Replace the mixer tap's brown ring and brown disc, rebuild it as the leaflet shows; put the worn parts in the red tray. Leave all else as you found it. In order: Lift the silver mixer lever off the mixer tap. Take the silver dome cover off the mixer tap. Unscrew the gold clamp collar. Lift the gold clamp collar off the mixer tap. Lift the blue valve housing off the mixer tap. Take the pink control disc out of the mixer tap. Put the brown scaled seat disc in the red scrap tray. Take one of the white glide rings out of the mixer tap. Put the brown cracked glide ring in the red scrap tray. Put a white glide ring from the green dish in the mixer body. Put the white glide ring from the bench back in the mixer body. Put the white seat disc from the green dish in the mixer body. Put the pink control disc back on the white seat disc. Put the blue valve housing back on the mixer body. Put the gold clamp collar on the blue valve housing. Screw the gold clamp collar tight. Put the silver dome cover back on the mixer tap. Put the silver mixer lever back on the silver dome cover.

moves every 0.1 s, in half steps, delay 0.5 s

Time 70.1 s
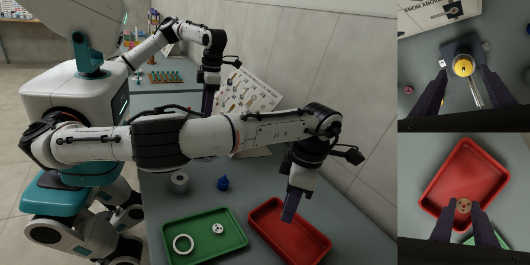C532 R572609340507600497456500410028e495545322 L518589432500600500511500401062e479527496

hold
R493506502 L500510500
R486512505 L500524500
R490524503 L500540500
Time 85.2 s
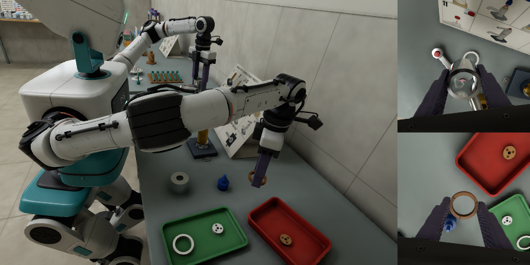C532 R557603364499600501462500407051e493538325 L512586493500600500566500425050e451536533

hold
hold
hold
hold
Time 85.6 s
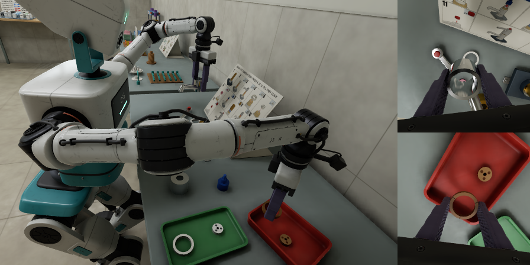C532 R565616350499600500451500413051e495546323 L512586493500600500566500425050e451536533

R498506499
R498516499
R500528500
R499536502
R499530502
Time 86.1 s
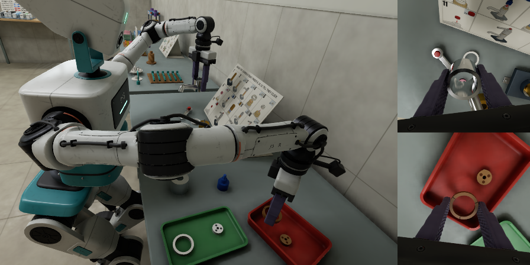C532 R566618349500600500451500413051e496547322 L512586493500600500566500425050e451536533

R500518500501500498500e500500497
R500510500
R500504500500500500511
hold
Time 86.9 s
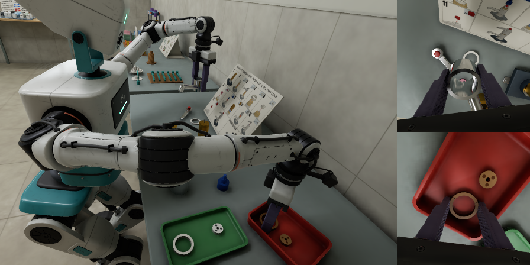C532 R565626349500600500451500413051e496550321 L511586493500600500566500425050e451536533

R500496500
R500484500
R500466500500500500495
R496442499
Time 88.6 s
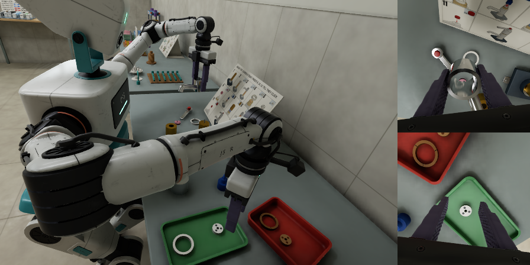C532 R534610337501600500451500413057e472543294 L511586493500600500566500425050e451536533

R492520497
hold
hold
hold
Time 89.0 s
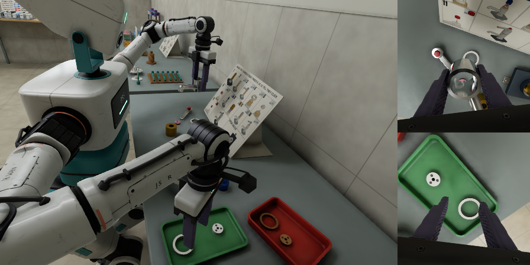C532 R511616329501600500451501413057e453555280 L511586493500600500566500425050e451536533

R500510500500504500500
R500522500500510500500
R500524500
R500520500
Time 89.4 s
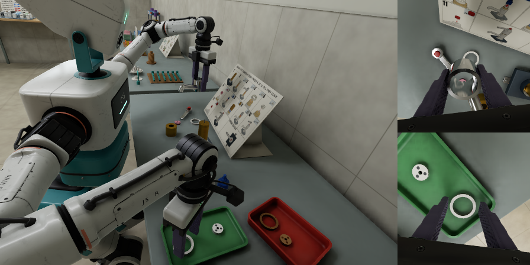C532 R508621327500600500451500413057e451558278 L511586493500600500566500425050e451536533

R496512502
R495506504
R496502502
R497500500500500500460
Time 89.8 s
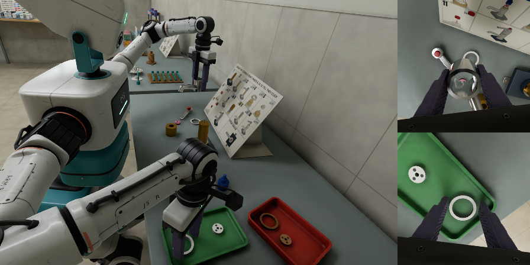C532 R508624327500600500447500415057e451559278 L511586493500600500566500425050e451536533

R499500502500500500460
R500500500500500500460
R500500500500500500460
R500496500500500500490
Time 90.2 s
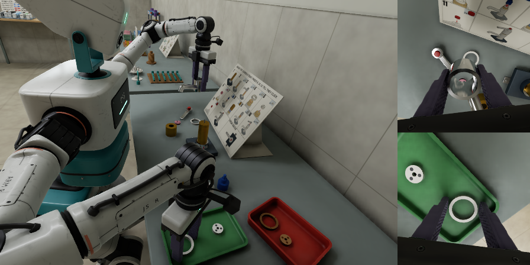C532 R507626328500600500447500415057e451560278 L511586493500600500566500425050e451536533

R500484500500500500490
R500466503501500498490
R501444516500498500500
R504432535500496500500
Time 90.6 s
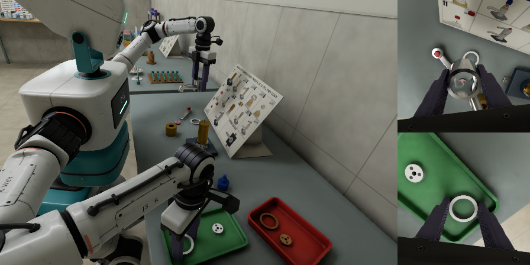C532 R507626328500600500447500415051e451560278 L511586493500600500566500425050e451536533

R509438573500486500500
R511452604500476500500
R512460620500470500500
R514460627502468501500
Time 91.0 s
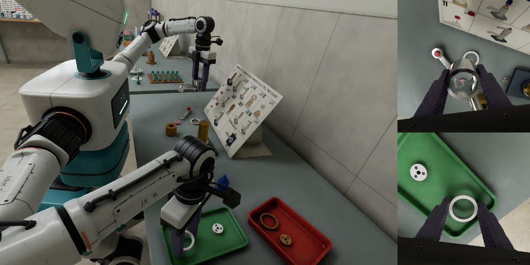C532 R507621329500600500447501415051e451559278 L511586493500600500566500425050e451536533

R513458628502468501500
R513458628503468500500e563448593
R514460627503468500500e554452599
R516460628503468500500e550462605
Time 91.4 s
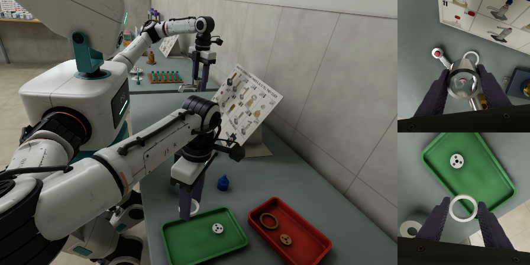C532 R509608346500600499459499409051e461548285 L511586493500600500566500425050e451536533

R515460629503468500500e543472611
R515460629503468500500e536478613
R515468629501468498500e530486618
R516478628501470498500e523496621
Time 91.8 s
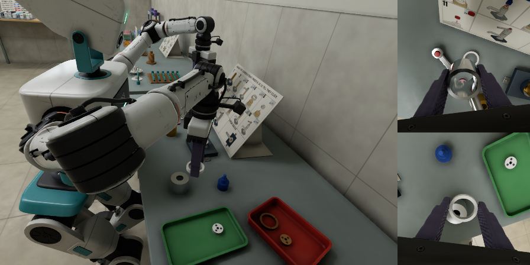C532 R512599374500600499482499402051e478535305 L511586493500600500566500425050e451536533

R515490622501474498500e516506618
R514500609502482497500e508512605
R511506580502490497500e502512576
R509506549
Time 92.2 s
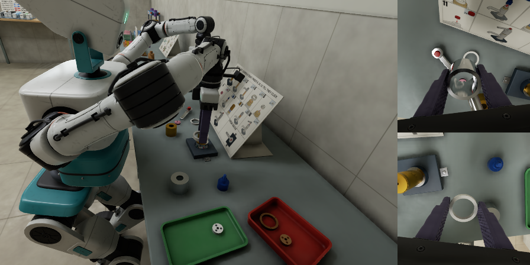C532 R515590403499600499507500400051e488528330 L511586493500600500566500425050e451536533

R507502520
R504500505
hold
hold
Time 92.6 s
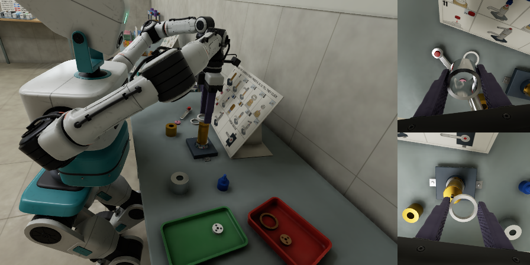C532 R518589428499600499524499403051e492529356 L511586493500600500566500425050e451536533

R500512497
R500524497
R500530500
R500534500
R500536500
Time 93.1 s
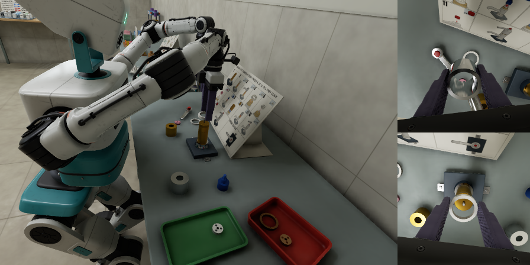C532 R519589433500600500524500403051e492530363 L511586493500600500566500425050e451536533

R500540500
R500554500e509516494
R500568500e511520495
R500566500e512522497
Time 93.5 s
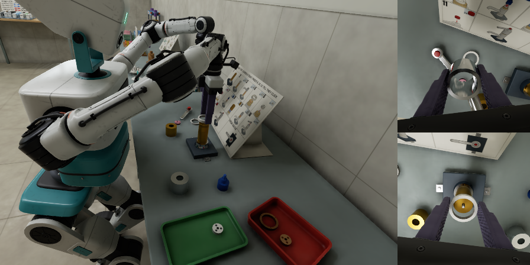C532 R519592432500600500524500403051e493532362 L511586493500600500566500425050e451536533

R498556499502500501500e512522497
R498540499
R500526500
R500512500
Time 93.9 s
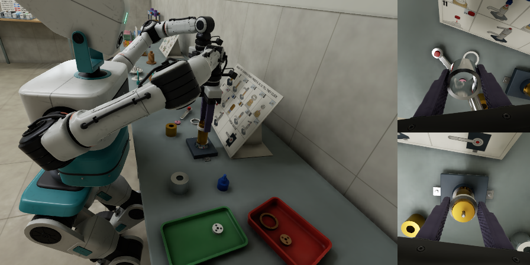C532 R519603432500600500524500403051e496535361 L511586493500600500566500425050e451536533

hold
hold
R500500500500500500510
R500500500500500500506
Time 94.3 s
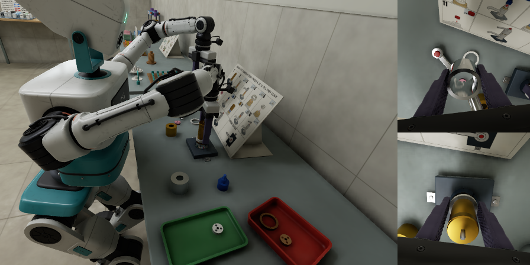C532 R519616432500600501524500403051e498540360 L511586493500600500566500425050e451536533

hold
hold
R500492500
R500478500
R500458500
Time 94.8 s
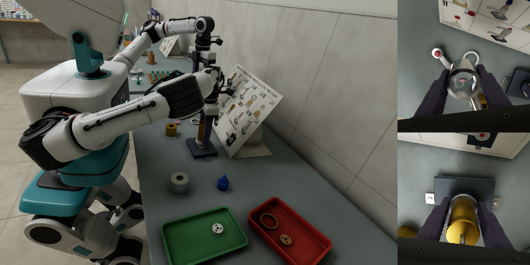C532 R519617432500600500524500403051e498541360 L511586493500600500566500425050e451536533

R500436500
R500420500e482466504
R498414499e480464507
R498414499500500500477e480468507
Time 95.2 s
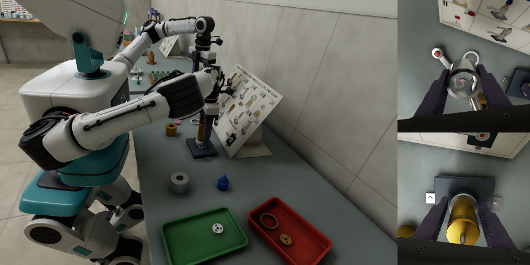C532 R519616432500600500524500403057e498541360 L511586493500600500566500425050e451536533

R501416496e480470507
R501432481500502500500 L501498491
R504458461500506500500 L502498477
R508486434500514500500 L505500449499508502500
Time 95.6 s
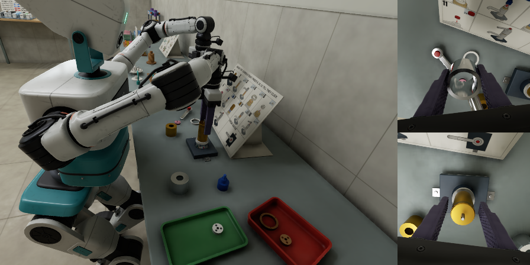C532 R519604432500600501524501403057e496535360 L511586493500600500566500425050e451536533

R511506407500522500500 L510502415497522500500
R512520388499528502500e494498399 L513502391498534499500e549470449
R511530382499532502500e486502396 L515502377500542500500e555466434
R511536382499532502500e484512397 L514504372499544502500e561474426
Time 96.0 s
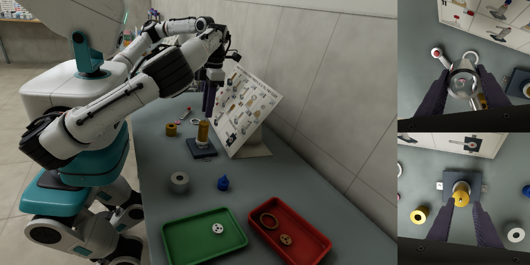C532 R519585429500600501523501403034e492529361 L512586491500600500566500425050e451536533

R513542383500532500500 L514504369497544500500e563482420
R513542383498532499500 L515504375497542500500e557488418
R511540382497532500500 L513504383497538500500e552492419
R510540384499532502500 L511502407497528500500
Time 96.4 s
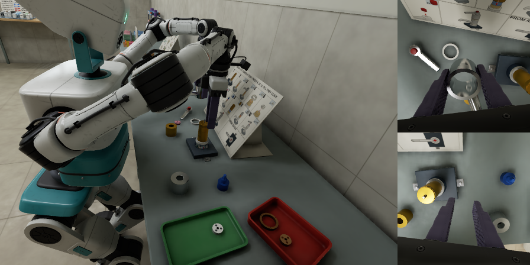C532 R521587408500600501505501400034e491528343 L514586472500600501550500413050e459531525

R512542385499534502500 L507500439
R512544385499534502500 L504500468498502499500
R512548388497532500500 L501498488
R510558401497528500500e464536447
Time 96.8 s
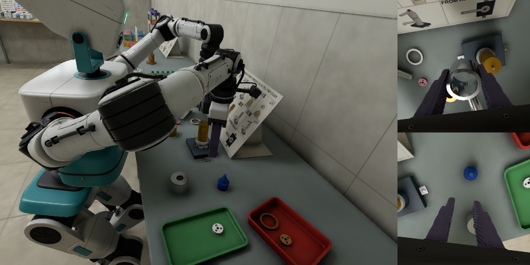C532 R524596382501600501480501402034e486531320 L517588444499600500519501402050e472526507

R508568421500520500500e472534460 L499498502499500502500
R506562448498512499500
R503546472498506499500 L500498500
R501526488
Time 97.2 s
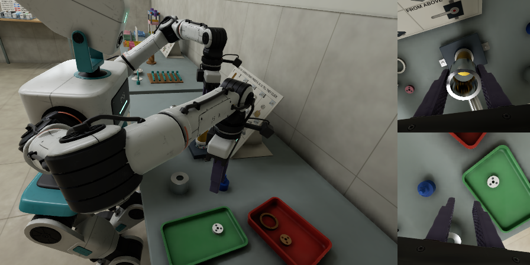C532 R526604360500600501459501409034e478540301 L518588432500600500510500401050e478526496

hold
hold
hold
hold
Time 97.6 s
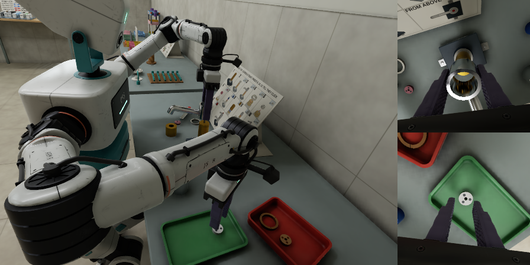C532 R528619341500600501444501417034e472548292 L518588432500600499510499401050e478526496

L500508500
L499520502
L499528502
L500532500
L500532500
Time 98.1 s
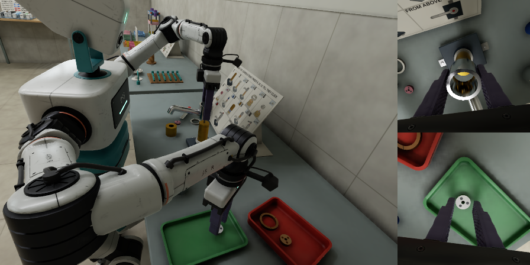C532 R528621340500600501444501417034e471549291 L518588432500600500510500401050e478526496

L500534500e504508501
L500546500e507510500
L500558500
L500558500
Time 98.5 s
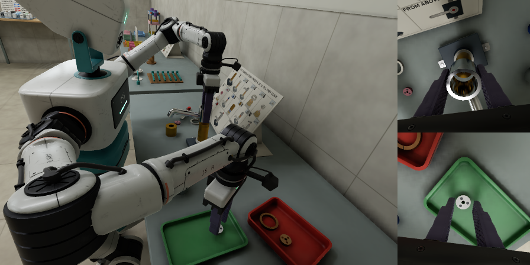C532 R528621341500600500444500417034e471549291 L518592432500600500510500401050e479527497

R500502500 L500550500
L500534500
L500522500
hold
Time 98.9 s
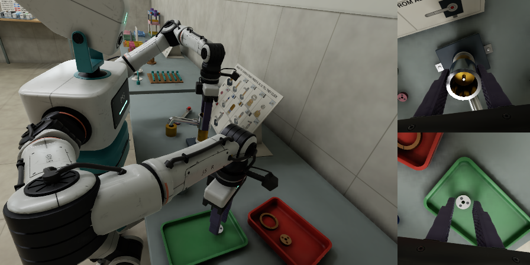C532 R528621341500600500444501417034e471549291 L518601432500600500510500401050e481530497

hold
hold
L500500500500500500512
hold
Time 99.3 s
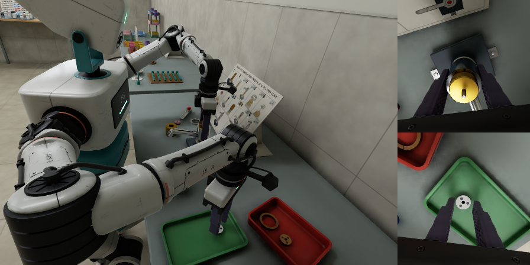C532 R528621341500600500444501417034e471549291 L518613432500600500510500401050e483534498

hold
hold
L498494499
L500480500
L500456500e488480496
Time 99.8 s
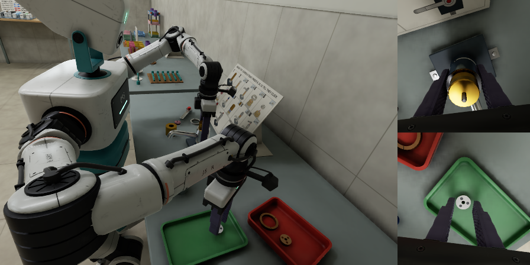C532 R528621341500600500444501417034e471549291 L518614432500600500510500401050e484535498

L500432500e482470494
L500418500
L500414500
L498418506
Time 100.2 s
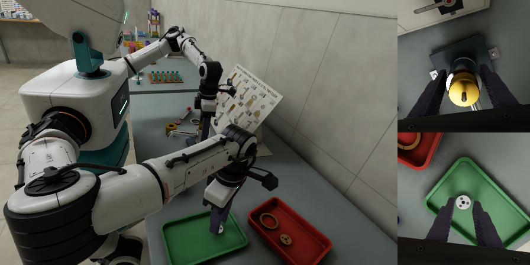C532 R528621341500600500444500417034e471549291 L518613432500600500510500401062e483535498

L497426515502498501500
L495450534500492500500e477480515
L492482559500484500500
L489512586500478500500
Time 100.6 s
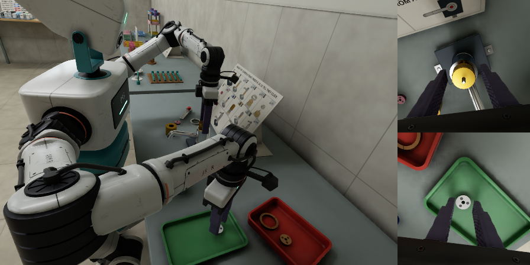C532 R528621341500600500444501417034e471549291 L518602432500600499510499401062e480530497

L486534604500474500500
L486550611502470501500e456528584
L486562608502468501500e454532577
L486570604502468501500e454540573
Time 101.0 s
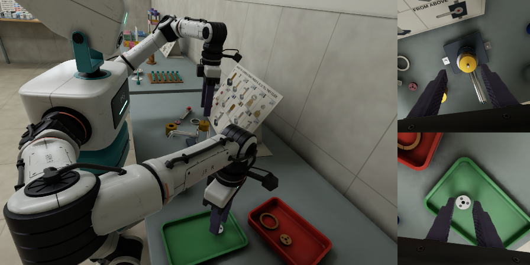C532 R528621340500600501444501417034e471549291 L517584436500600500513500401062e476525498

L486576601502468501500e455548569
L488580588500472500500e460548558
L491582567500476500500
L494572545502484501500
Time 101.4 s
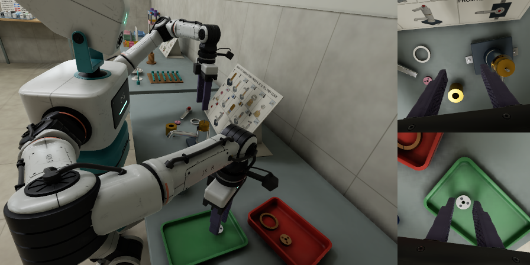C532 R528621341500600501444501417034e471549291 L515591457500600499532499405062e468529516

L497550525502492501500
L497528510
L500510503501500498500
hold
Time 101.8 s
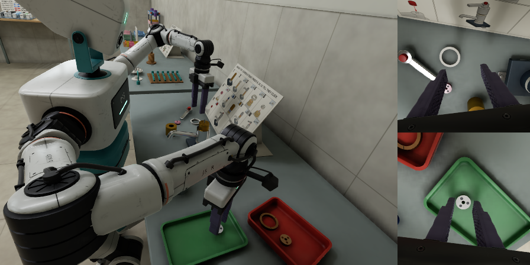C532 R528621341500600501444501417034e471549291 L512607479500600499554499416062e458539531

hold
L500514500
L500528500
L500534500
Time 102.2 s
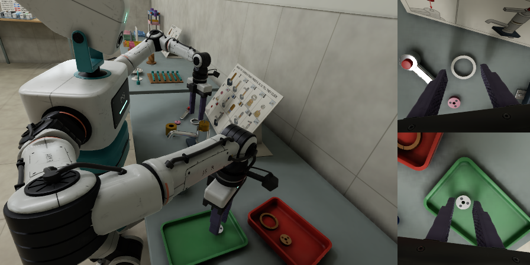C532 R528621341500600500444501417034e471549291 L511619486500600499560500420062e455545536

L501530498
L500518500
L500506500500500500460
L500502500500500500460
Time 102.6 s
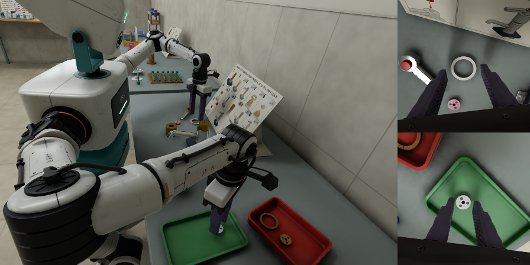C532 R528621341500600500444501417034e471549291 L511620486500600500560500420062e455546536

L500502500500500500460
L500500500500500500460
L500498500500500500490
L500486500500500500490e498490496
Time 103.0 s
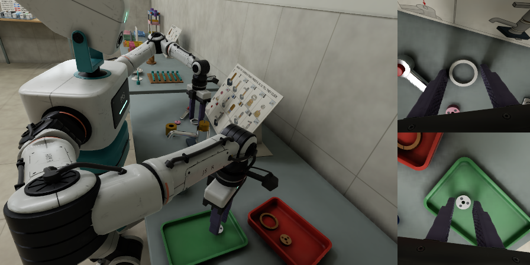C532 R528621341500600500444500417034e471549291 L511627486500600500560500420062e457548536

L501468496500502500490e496482495
L502440480500508500500e502472487
L507420460500514500500
L508414434500524500500
